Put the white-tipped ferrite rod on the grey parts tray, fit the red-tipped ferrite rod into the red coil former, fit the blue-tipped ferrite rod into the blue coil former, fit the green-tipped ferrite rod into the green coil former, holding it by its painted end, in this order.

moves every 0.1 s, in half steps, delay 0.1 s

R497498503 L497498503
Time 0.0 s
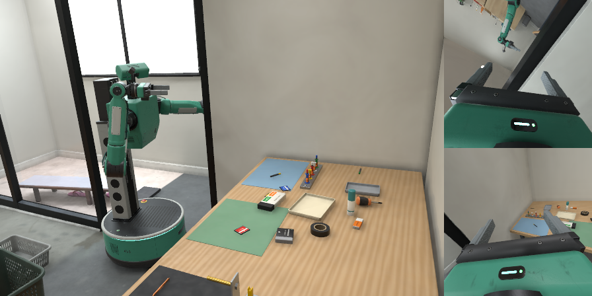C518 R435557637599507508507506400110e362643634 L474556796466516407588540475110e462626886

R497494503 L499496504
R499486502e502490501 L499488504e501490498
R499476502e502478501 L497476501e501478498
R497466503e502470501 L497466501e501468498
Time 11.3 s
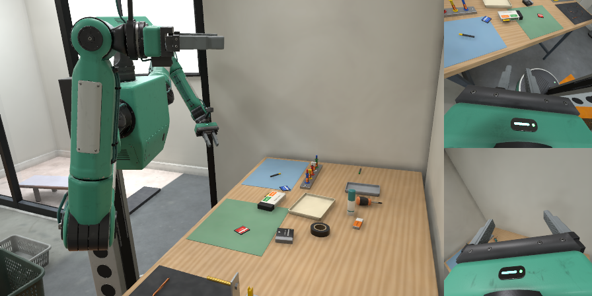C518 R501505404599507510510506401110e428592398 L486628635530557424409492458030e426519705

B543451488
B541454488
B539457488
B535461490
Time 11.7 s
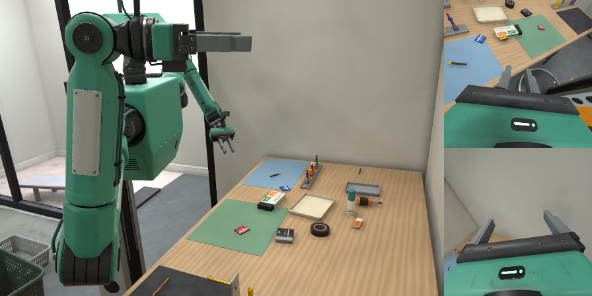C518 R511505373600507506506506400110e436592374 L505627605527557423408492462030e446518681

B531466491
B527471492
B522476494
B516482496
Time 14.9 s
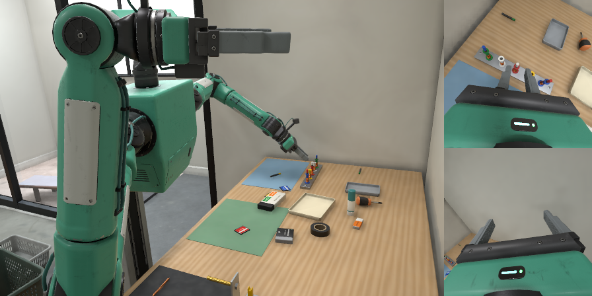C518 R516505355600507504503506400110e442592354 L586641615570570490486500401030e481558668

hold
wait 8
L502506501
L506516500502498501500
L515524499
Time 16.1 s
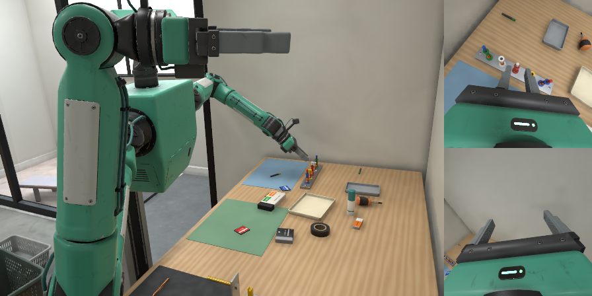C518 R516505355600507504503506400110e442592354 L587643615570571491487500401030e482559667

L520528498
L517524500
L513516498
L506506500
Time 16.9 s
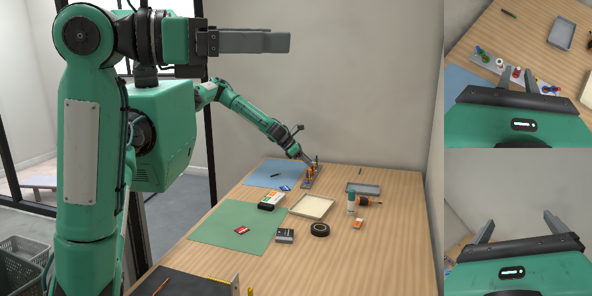C518 R516505355600507504503506400110e442592354 L592649615570571491487501401016e487563666

hold
hold
hold
hold
L497488501
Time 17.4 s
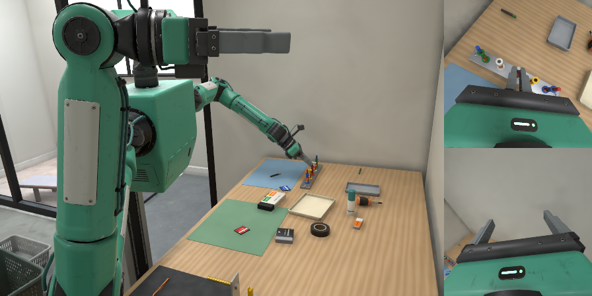C518 R516505355600507504503506400110e442592354 L592648615570571491487501401007e487563666

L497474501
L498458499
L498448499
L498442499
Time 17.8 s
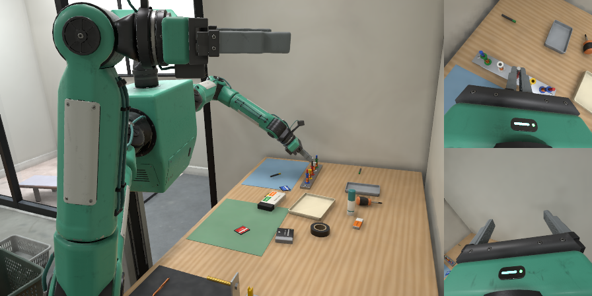C518 R516505355600507504503506400110e442592354 L592641615570571491487501401007e484561667

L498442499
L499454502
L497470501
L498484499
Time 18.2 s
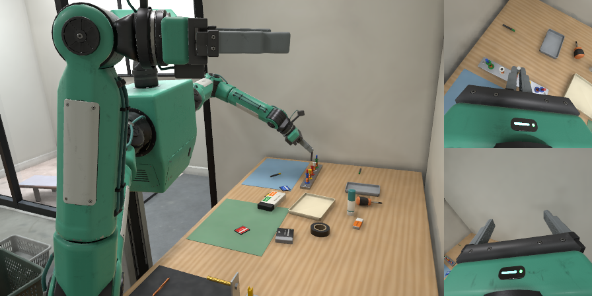C518 R516505355600507504503506400110e442592354 L592631615570571491487501401007e481558668

hold
hold
L503498497506506500500
L508500490515516499500
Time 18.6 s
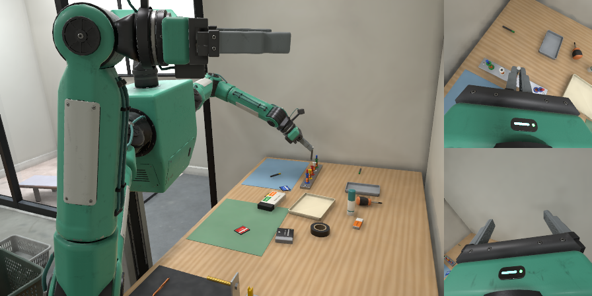C518 R516505355600507504503506400110e442592354 L592631614570571491485502401007e482558667

L515502480528528497500
L524502472541538497500
L530502468550546496500
L532504462554552496500
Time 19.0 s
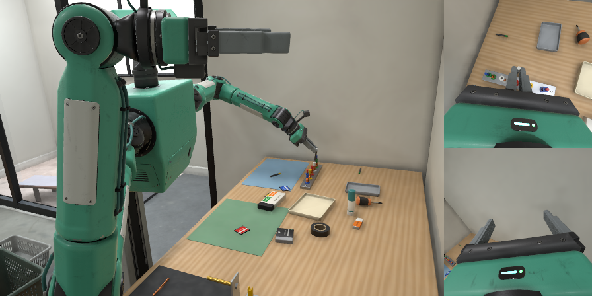C518 R516505355600507504503506400110e442592354 L597632609569572492459530414007e488563666

L533504461556556496500
L532504462556556496500
L532504462556554496500
L532506462556554496500
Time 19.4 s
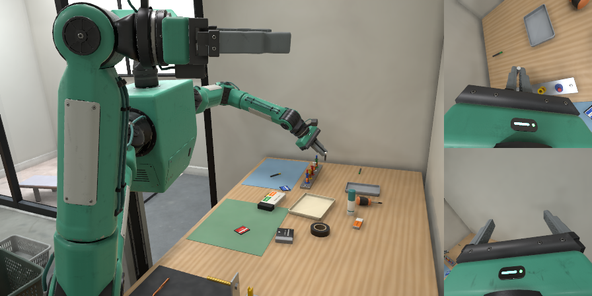C518 R516505355600507504503506400110e442592354 L605633600568573494432560457007e499570661

L532506462556556498500
L532506462556558498500
L532504462554558497500e548512472
L532506462553556499500
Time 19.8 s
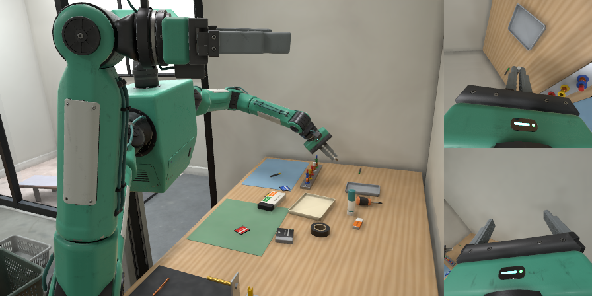C518 R516505355600507504503506400110e442592354 L614635591566575496428565524007e509574656

L533506461555556500500
L532508462555558500500
L532508462553558499500
L531508464551558499500
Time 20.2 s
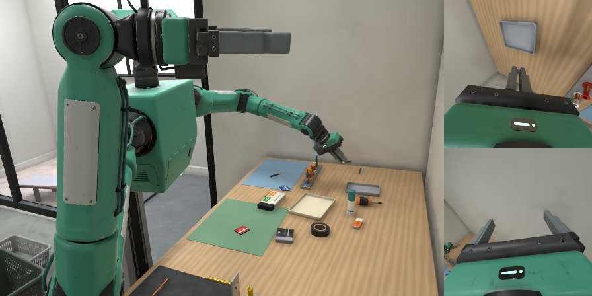C518 R516505355600507504503506400110e442592354 L621637582565576498450544575007e519576648

L529508466549554500500
L526508469544550501500
L525514471540546501500
L524522472538544500500e538500462
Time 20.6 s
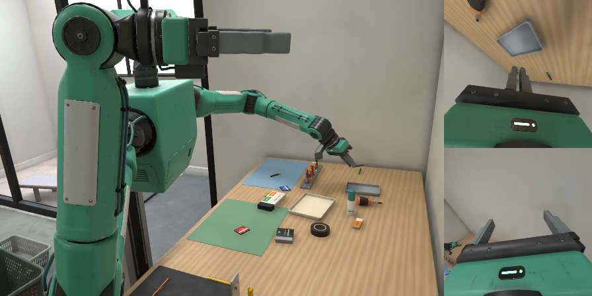C518 R516505355600507504503506400110e442592354 L628641575563577499484515598007e528577641

L519544477532536500500e533504465
L512562485523526500500
L506556494513514500500
L501540498
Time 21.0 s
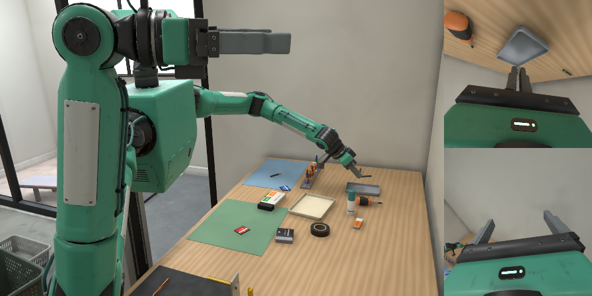C518 R516505355600507504503506400110e442592354 L631652572563578500500500600007e533579635

L497518501
hold
L497498501
hold
hold
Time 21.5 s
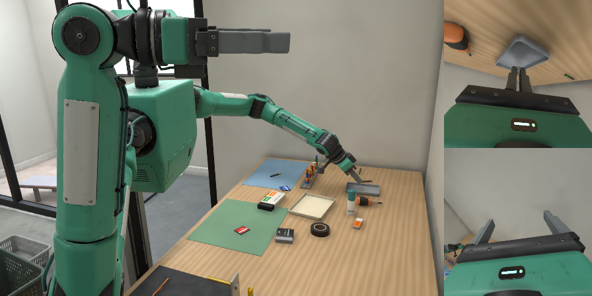C518 R516505355600507504503506400110e442592354 L630654572563578500500500600007e533580634

hold
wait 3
L501508503
L502520505
L502528505
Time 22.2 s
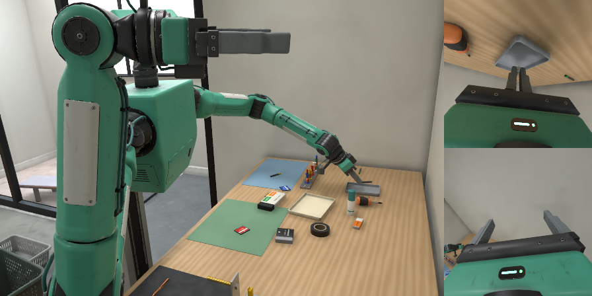C518 R516505355600507504503506400110e442592354 L631656573563578500500500600007e534581634

L501528504
L499524504
L499518504
L497508501
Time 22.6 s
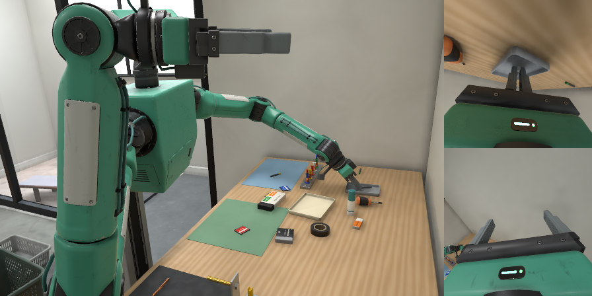C518 R516505355600507504503506400110e442592354 L631662573563578500500500600007e534584632

L498502499
hold
hold
L498500499500502500510
hold
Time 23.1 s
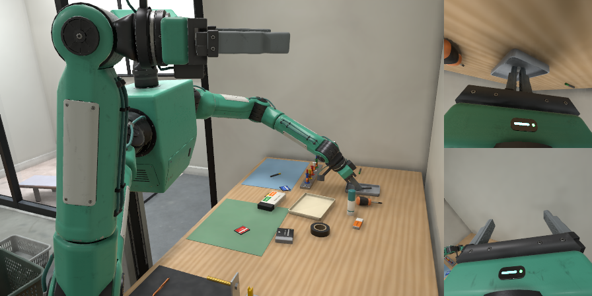C518 R516505355600507504503506400110e442592354 L631662573563578500500500600007e534584632

hold
hold
hold
hold
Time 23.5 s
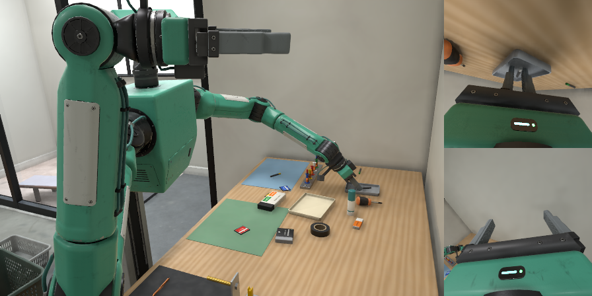C518 R516505355600507504503506400110e442592354 L631662573563578500501500600017e534584632

L496486501
L493468502500500500503
L486436504498498499500
L475414504494492500504
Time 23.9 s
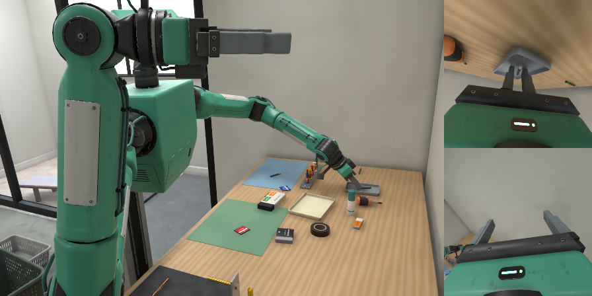C518 R516505355600507504503506400110e442592354 L630657573563578500500500600020e532581635

L461408510477476500500
L450420517460460501500
L448442522451450500500
L448466522449446501500
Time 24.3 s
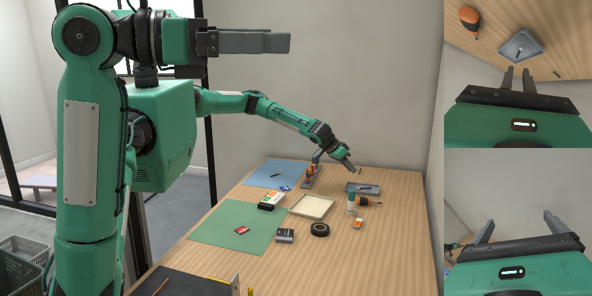C518 R516505355600507504503506400110e442592354 L621639575564577497479521595021e524576645

L450482523448444503503
L452488522446444503500
L450492521446444503500
L450494521446444503500e458488530
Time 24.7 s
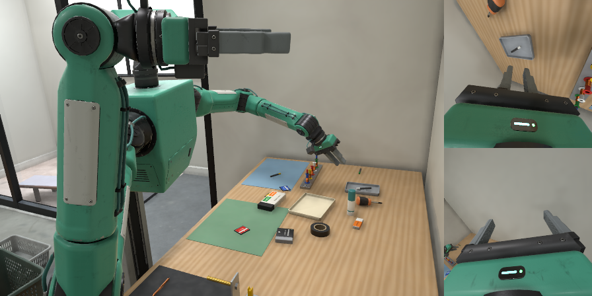C518 R516505355600507504503506400110e442592354 L611635580564576494443553563024e513576653

L450494521446444504500
L450494521445446506500
L450496523445446506500
L450496523444444508503
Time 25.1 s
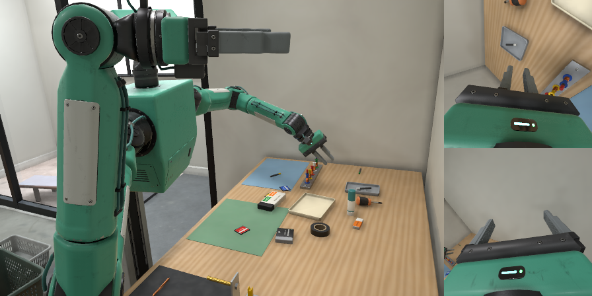C518 R516505355600507504503506400110e442592354 L600634584565575490425566509024e503572659

L450498521444446508500
L450498521444446508500
L452498522445446511500
L453498520447450511500
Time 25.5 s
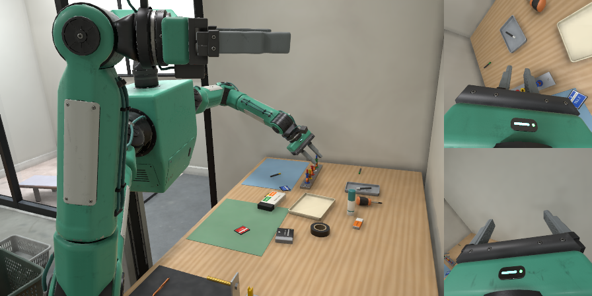C518 R516505355600507504503506400110e442592354 L589634589566574486430553452027e493566664

L458498517452456509500
L462500517457460508500
L467502516461462510500
L468508514463464510500
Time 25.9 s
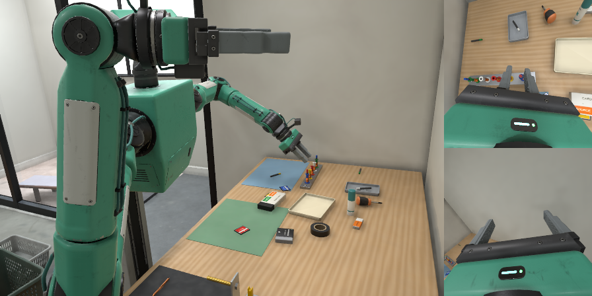C518 R516505355600507504503506400110e442592354 L580634593566573482453522415027e485560667

L475520510465468509500
L487532508470472507500
L499536504483484505500
L505530498
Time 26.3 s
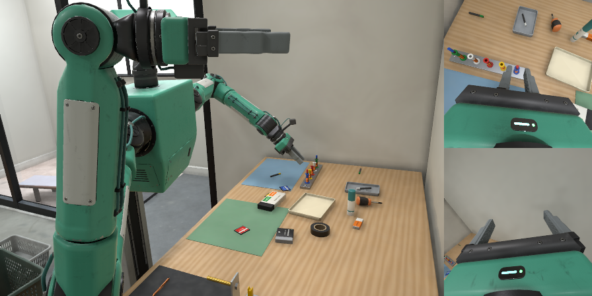C518 R516505355600507504503506400110e442592354 L577640595565573480470501405027e484560667

L505516498
hold
hold
hold
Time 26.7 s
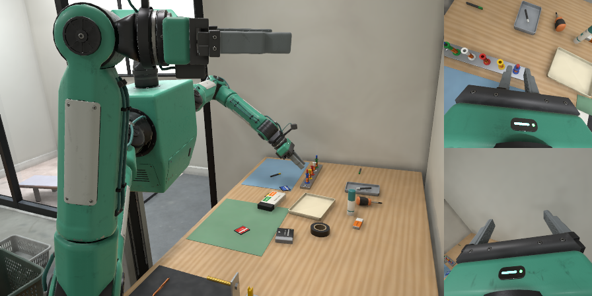C518 R516505355600507504503506400110e442592354 L578642594565573480470501405027e485561667

hold
hold
hold
L504506499
L509512499498500499500
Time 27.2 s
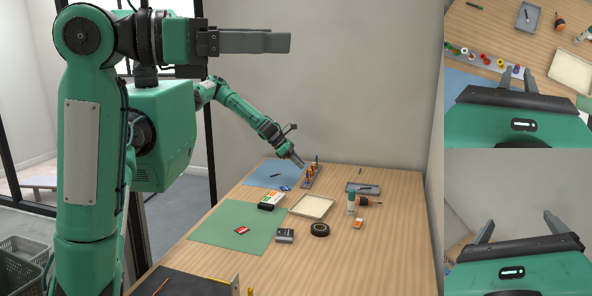C518 R516505355600507504503506400110e442592354 L578643594565573480470501405027e485562666

L514520496
L518522496
L517518495
L511512498
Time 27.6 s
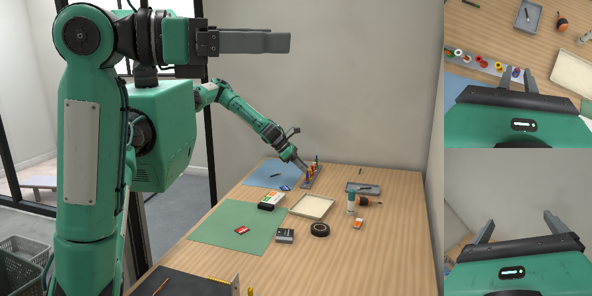C518 R516505355600507504503506400110e442592354 L582648593565573479470500405027e489565665

L505506498
hold
hold
L497498501500498500473
hold
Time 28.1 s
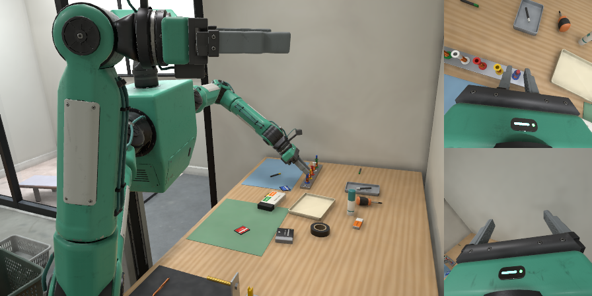C518 R516505355600507504503506400110e442592354 L583648593565573480471500404024e490566665

hold
hold
hold
hold
L497488501
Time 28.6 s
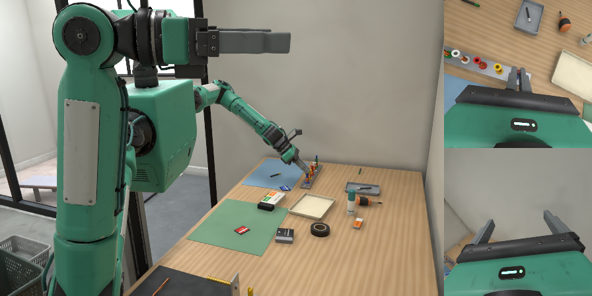C518 R516505355600507504503506400110e442592354 L583648593565573480471500404006e490566665

L497476501
L497460501
L498446499
L498440499
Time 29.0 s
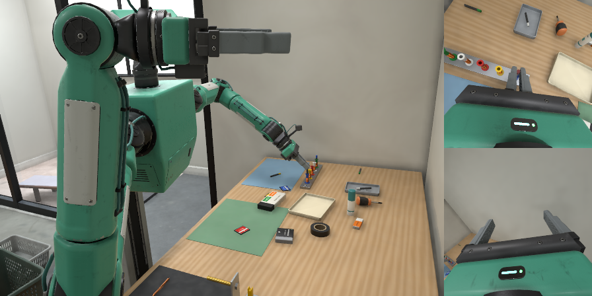C518 R516505355600507504503506400110e442592354 L583639593565573480471500404007e488563666

L497444501
L500454500
L500470500
L498484499
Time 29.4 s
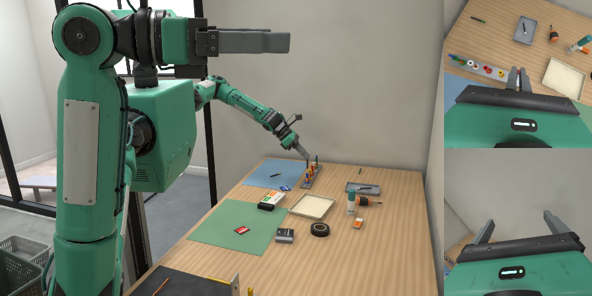C518 R516505355600507504503506400110e442592354 L583631593565573480471500404007e485561667

L497494501
hold
hold
hold
L506500515501492498500
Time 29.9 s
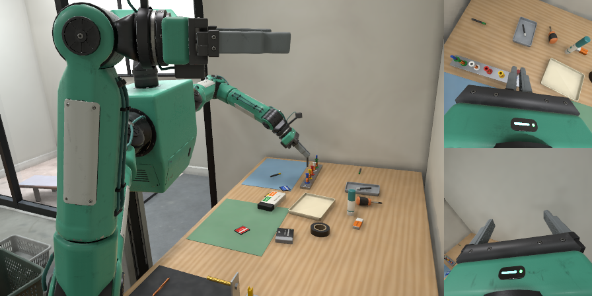C518 R516505355600507504503506400110e442592354 L583630593566573481472500404007e485560667

L516500533501482498500
L528498560500466500500
L537498583500452500500
L537502583500452500500
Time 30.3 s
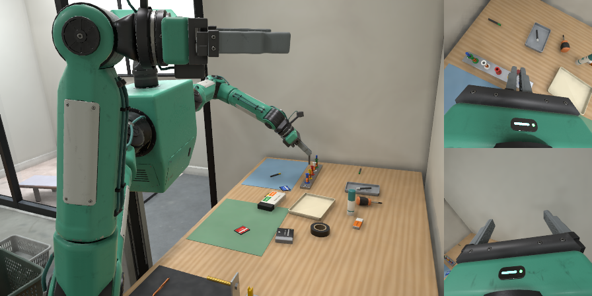C518 R516505355600507504503506400110e442592354 L590631608569573500499500400007e486561666

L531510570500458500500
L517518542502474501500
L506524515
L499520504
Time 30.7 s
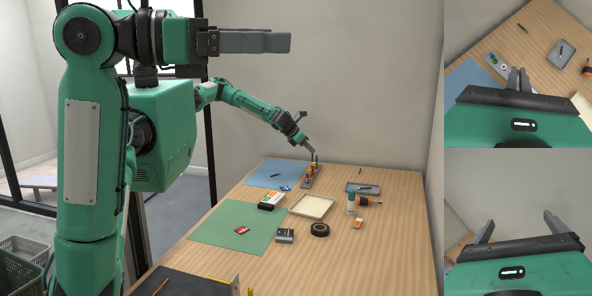C518 R516505355600507504503506400110e442592354 L593635615567573511515501401007e489564665

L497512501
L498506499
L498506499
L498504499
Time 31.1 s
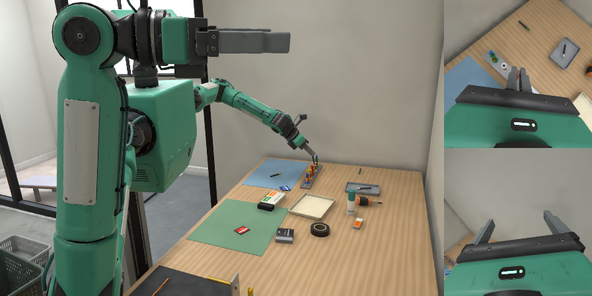C518 R516505355600507504503506400110e442592354 L593637615567573511515501401007e490564665

L498502499
hold
hold
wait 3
L497498501499500504500
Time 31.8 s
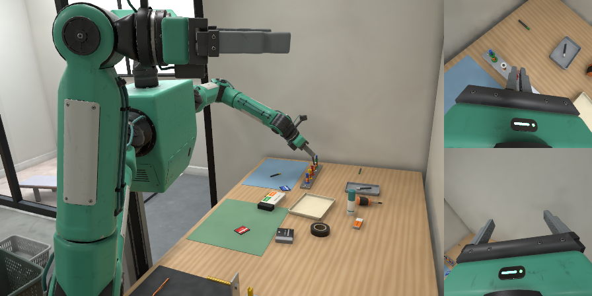C518 R516505355600507504503506400110e442592354 L593637615567573511515501401007e490565665

L497498501499500510500
L497498501496500518500
L498496499497500522500
L498496499498500518500
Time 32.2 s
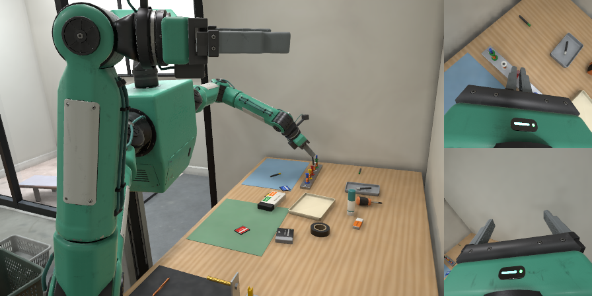C518 R516505355600507504503506400110e442592354 L593637615558581509515501401007e491565665

L496498499497500514500
L497500501
L497500501499500502500
hold
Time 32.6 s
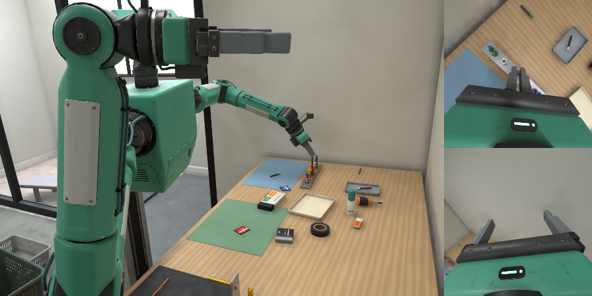C518 R516505355600507504503506400110e442592354 L593638615553584508515501401007e492566664

L498500499
hold
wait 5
L499500502
L499502502
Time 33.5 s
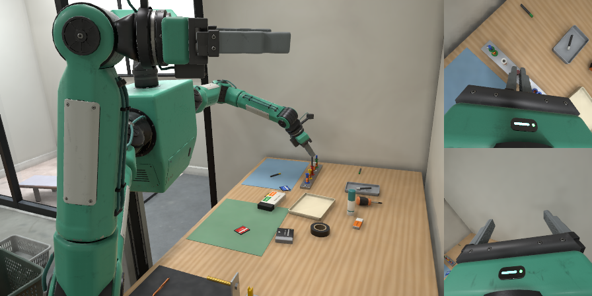C518 R516505355600507504503506400110e442592354 L593638615553584508515501401007e492566664

L498504499
L498504499
L497504501
hold
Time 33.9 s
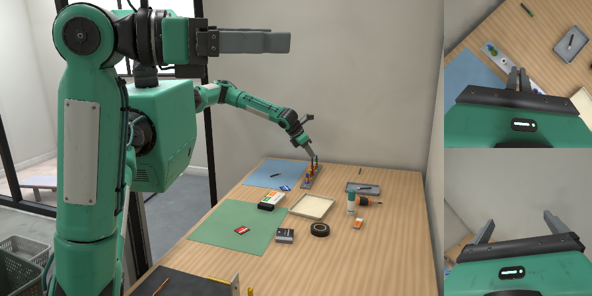C518 R516505355600507504503506400110e442592354 L593639615553584508515501401007e493566664

hold
hold
L497512501
L498526499
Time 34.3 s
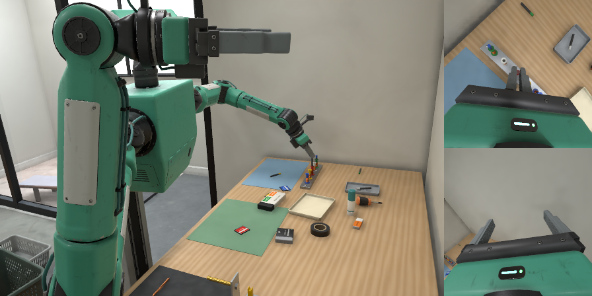C518 R516505355600507504503506400110e442592354 L593639615553584508515500401007e493567664

L500534500e514506496
L499536502
L497526501500500500500
L496518501
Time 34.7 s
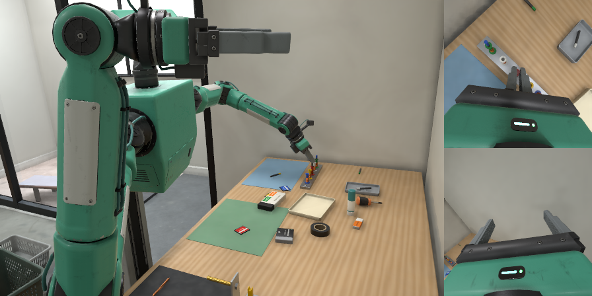C518 R516505355600507504503506400110e442592354 L593648615553584508515500401007e495568663

L497508501
hold
hold
hold
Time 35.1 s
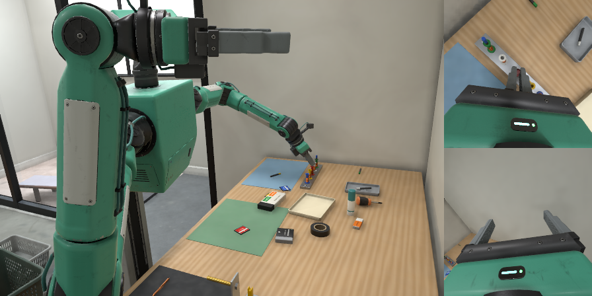C518 R516505355600507504503506400110e442592354 L593649615553584508515501401007e495568663

L497500501502500501521
hold
hold
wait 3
L494484498
